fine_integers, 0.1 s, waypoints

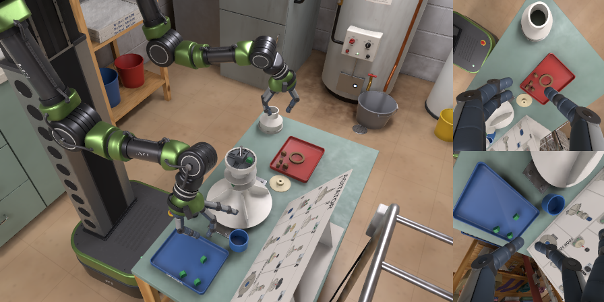R 539 -240 889, 32 0 -95, 74 62 25, 59, tips 0 -16 146, 12 103 128, -12 17 147. L 579 278 943, 0 0 -100, 88 48 0, 51, tips 0 34 146, 12 -33 146, -12 -33 146. Base. Camera 814 -681 1722, -29 64 -71, 91 41 0
53939,-23977,88881,12374,25563,1995,5874,0,-1592,14579,1152,10314,12826,-1151,1669,14686,57904,27768,94301,-16024,-27013,20,5069,0,3449,14557,1151,-3339,14627,-1152,-3321,14613,0,0,0

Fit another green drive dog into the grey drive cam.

54130,-24434,84091,15456,25250,1421,5928,0,-1584,14581,1151,10340,12803,-1152,1668,14598,57909,27879,94250,-16018,-27005,12,5005,0,3443,14561,1152,-3287,14618,-1152,-3329,14606,-43,3,-1
